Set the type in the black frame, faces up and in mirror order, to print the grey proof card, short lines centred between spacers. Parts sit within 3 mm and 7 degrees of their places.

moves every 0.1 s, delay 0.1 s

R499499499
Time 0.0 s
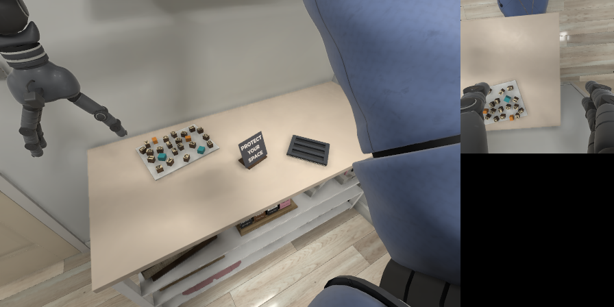C545 R408583346500600499405500468153t500408677i515590678m485590678e515471358

R499499498
hold
Re498499503
R499500499e497498504
R499500499e497497505
Re497497506
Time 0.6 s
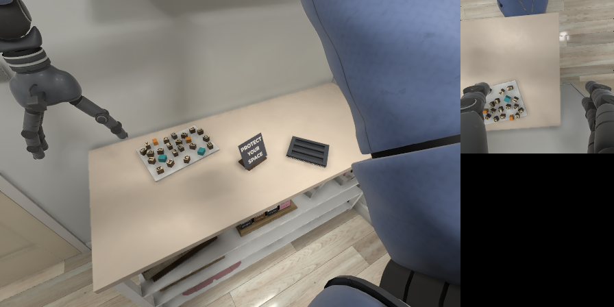C545 R408585346500600499405500468153t500408677i515590678m485590678e514473359

Re497495506
Re496495507
Re496494507
Re495493507
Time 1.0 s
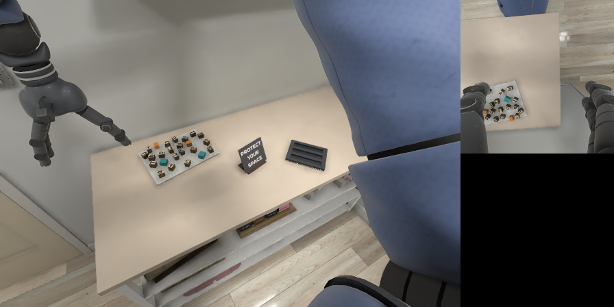C545 R408592346500600499405500468153t500408677i515590678m485590678e513477361

Re495493508
Re495493508
Re495493507
Re495494507
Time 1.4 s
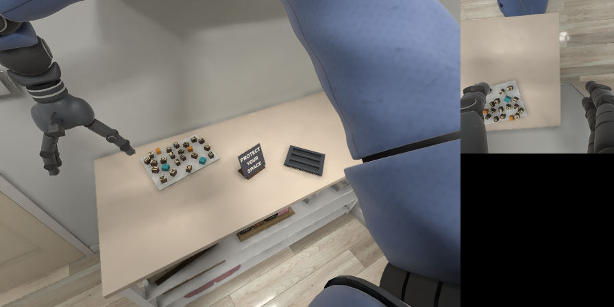C545 R408601346500600499405500468153t500408677i515590678m485590678e511482363

Re495493507
Re495493507
Re495493507
Re494493506
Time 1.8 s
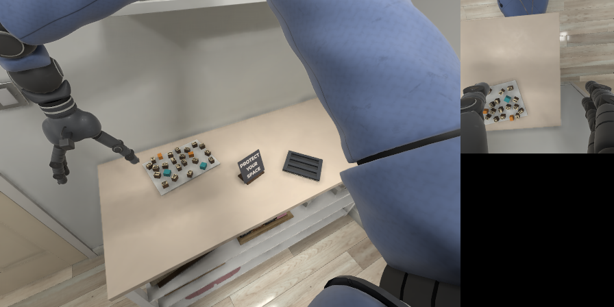C545 R408610346500600499405500468153t500408677i515590678m485590678e509487366

Re494493506
Re495493506
Re495494505
Re496495504
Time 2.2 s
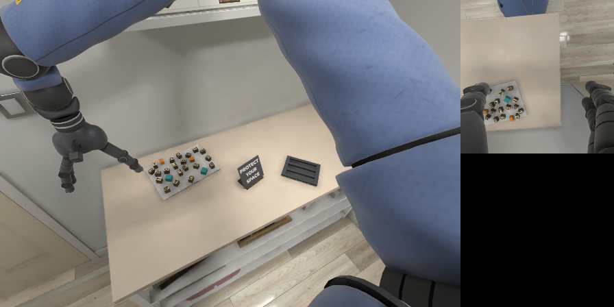C545 R408619346501600499405500468153t500408677i515590678m485590678e507492368

Re497497504
R499498499e497498504
Re498498503
hold
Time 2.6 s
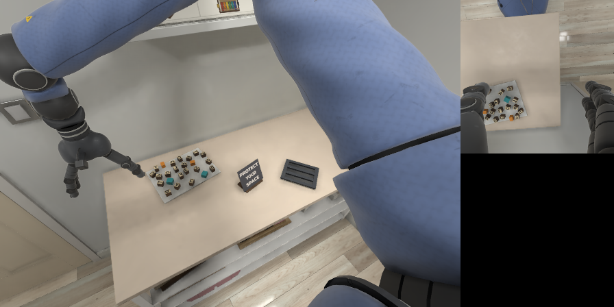C545 R408625346500600499405500468153t500408677i515590678m485590678e506496369

Re499500501
hold
hold
hold
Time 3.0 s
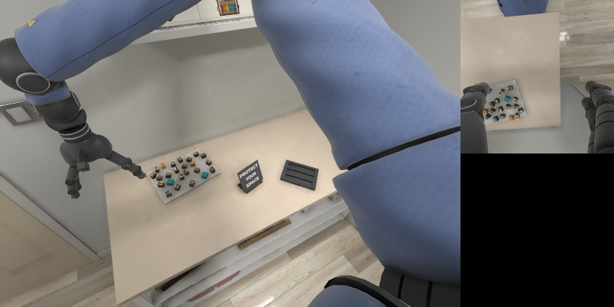C545 R408626346500600499405500468153t500408677i515590678m485590678e505496369

hold
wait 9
R500500501501499500500t500504500i500496500m500496500
R501502503501498500500t500512500i500488500m500488500
R502505507501496500500
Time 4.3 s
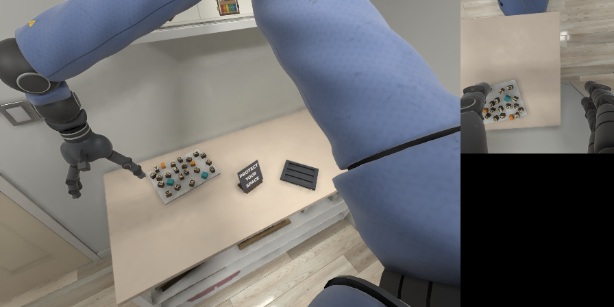C545 R408626346500600500406500467153t500411677i515587679m485587679e505496369

R503508512501493501500t500510499i500490499m500490499
R505511516501491501500t500507499i500490499m500490499
R506512518502490501500t500506500i500489500m500489500
R506513518502490501500t500506500i500488500m500488500
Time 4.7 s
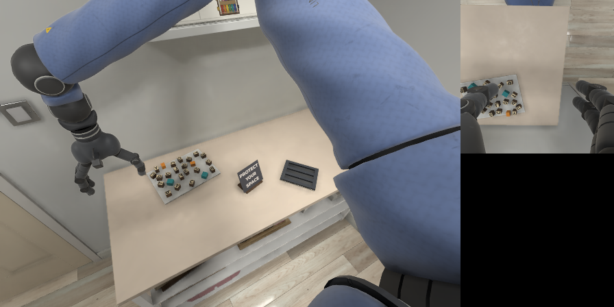C545 R410630352499600501410500457125t500425676i515572678m485572678e507497371

R506513519502490501500t500507500i500487500m500487500
R506513519502490501500t500508500i500488500m500488500
R505512519502490502500t500508500i500488500m500488500e506504504
R506513519502490502500t500508500i500488500m500488500e507503504
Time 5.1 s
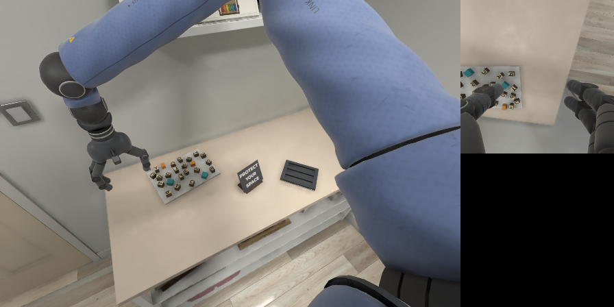C545 R413636361497600503417499444101t500433677i515557678m485557678e511500373

R506512519502490502500t500509500i500488495m500488495e508507506
R506513519502490501500t500510500i500488489m500488489
R506513520502490502500t500510500i500487483m500487483
R506513520502489502500t500510499i500489487m500489487
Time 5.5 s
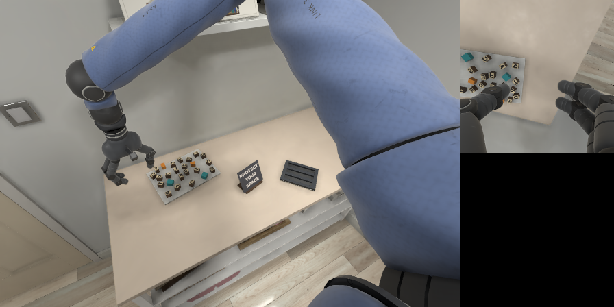C545 R415643370494600505427499432073t500444677i515540670m485540670e514501375

R506513519502489502500t500511492i500490493m500490493
R506513519502490501500t500512486i500490498m500490498
R506512519501490502500t500512484i500495500m500495500
R506512519501490502500t500511489i500495500m500495500e509508505
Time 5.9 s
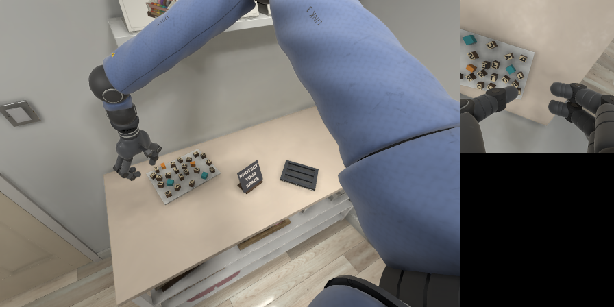C545 R418649378491599505438499421044t500460666i515527660m485527660e518505378

R506513519501490502500t500508495i500497500m500497500
R506513519501490502500t500507499
R506513520501490502500t500505500
R506513520502490502500t500506500
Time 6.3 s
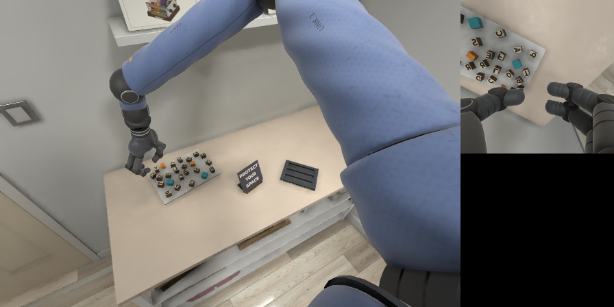C545 R420655387488599504451498413030t500471658i515523660m485523660e522508380

R506513519502490502500t500503500i500499500m500499500
R506512519501490502500t500502500e513517508
R506512520501490502500i500498500m500498500e517525511
R506512517501491502500t500501500i500500501m500500501e514522509
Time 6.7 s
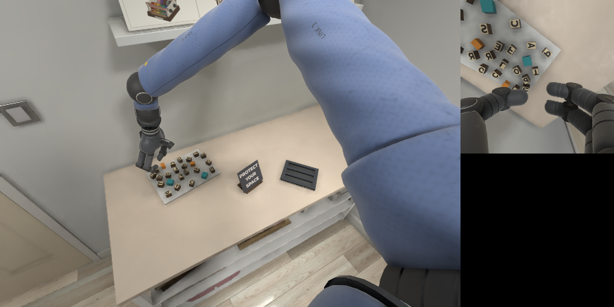C545 R423660396484599504465498406026t500475658i515523660m485523660e527512382

R504509514501492502500i500501500m500501500e507514505
R502506509500494501500i500501500m500501500e504509503
R501503506500496501500
R501501503
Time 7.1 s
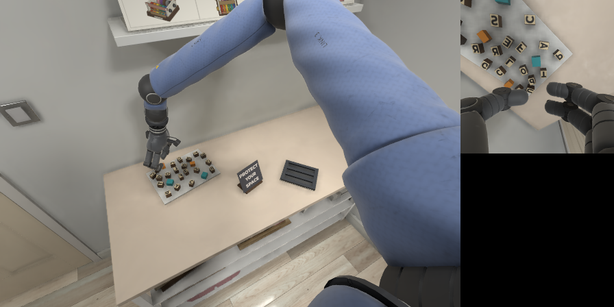C545 R424665402482598502475497403025t500475658i515523660m485523660e531518384

R501500501
hold
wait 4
R499498497
hold
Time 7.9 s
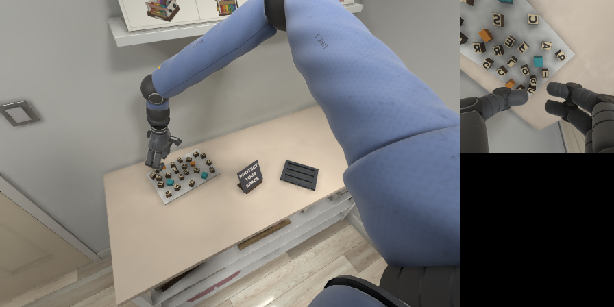C545 R425665403481598502476497403025t500475658i515523660m485523660e532519385

R499498498
hold
hold
R499505498
R500513498
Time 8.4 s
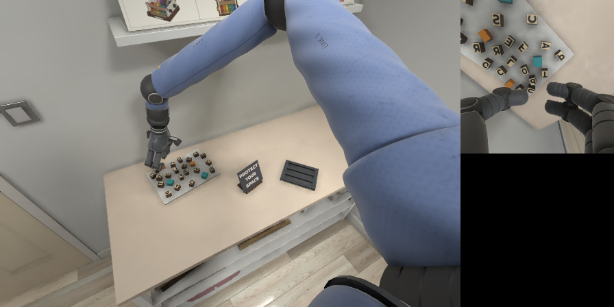C545 R425665402481598502476497403025t500475658i515523660m485523660e532519385

R500522498
R500528498e503536508
R500530498e503539508
R502531499
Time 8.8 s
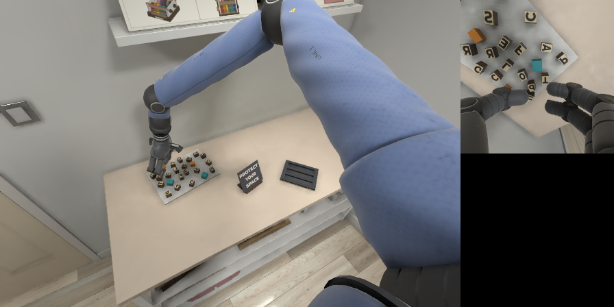C545 R425675402481598502476497403025t500475658i515523660m485523660e531527387

R501527498
R500524497
R500518498
R500514498
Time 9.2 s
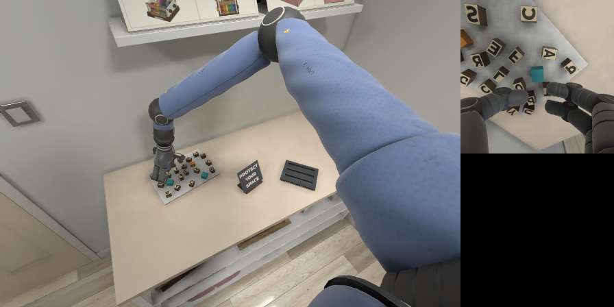C545 R425687402481598502476497403025t500475658i515523660m485523660e531538388

R500509499
R500505499
R500503499
hold
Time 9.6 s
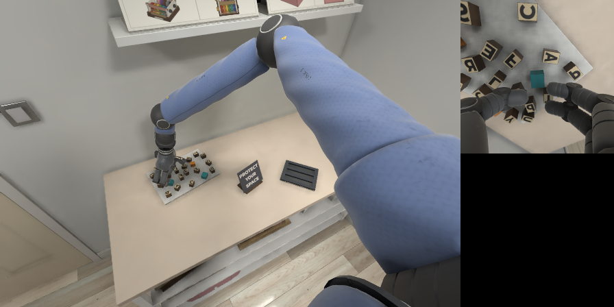C545 R426691402481598502476497403025t500475658i515523660m485523660e530542388

hold
R499499498
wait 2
R501503499501496500500
R503508499501494500500e502510501
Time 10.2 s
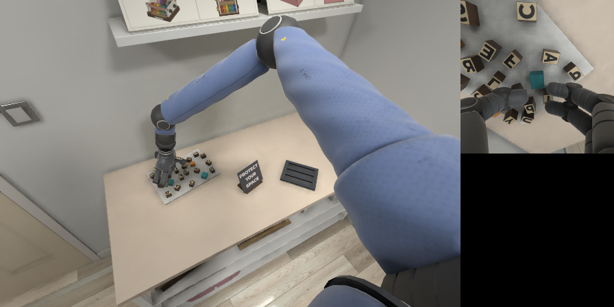C545 R426692401481598502476497403025t500475658i515523660m485523660e530542388

R503511498500495500500e505519502
R502510499500497500500e505519502
R501507499e502513501
R500505499e499509500
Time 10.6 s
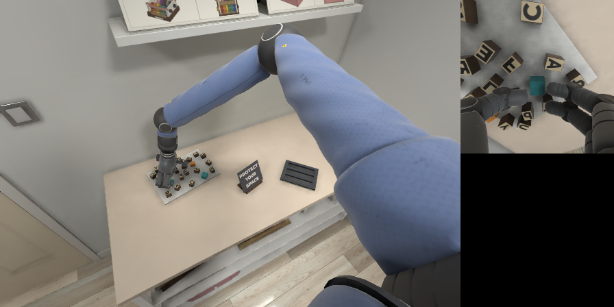C545 R427696401481598501483498402025t500475658i515523660m485523660e532547389

R499502498
R500500499
R500499499
hold
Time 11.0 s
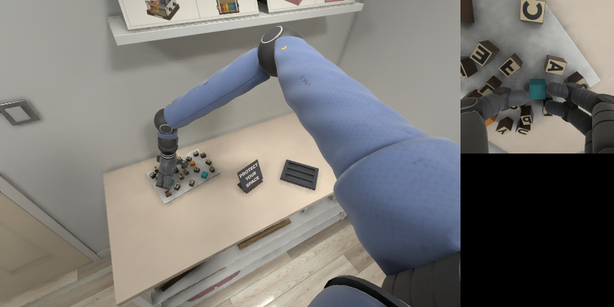C545 R427697401481598501483498402025t500475658i515523660m485523660e532548389

hold
hold
Rt500505500i500495500m500495500
hold
Ri500495500m500495500
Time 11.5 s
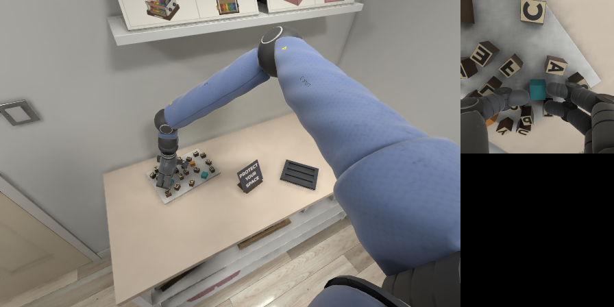C545 R427697401481598501483498402020t500478658i515521660m485521660e532548389

Rt500498500i500499500m500499500
Rt500500499i500498499m500500499
Rt500502498i500497498m500499499
R500498499t500504499i500497499m500497499
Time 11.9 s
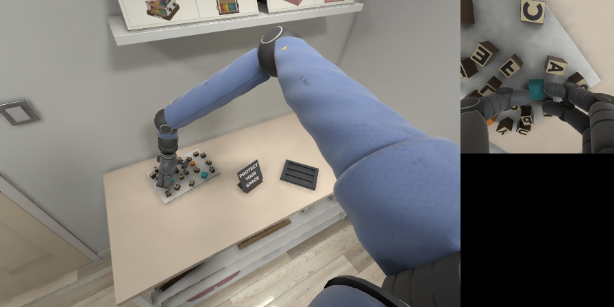C545 R427697401481598501483498402018t500478658i515519660m485518660e532548389

R500496499i500497499
R499492499i500496499
R499488499t500504498i500495498
R499484499m500499500
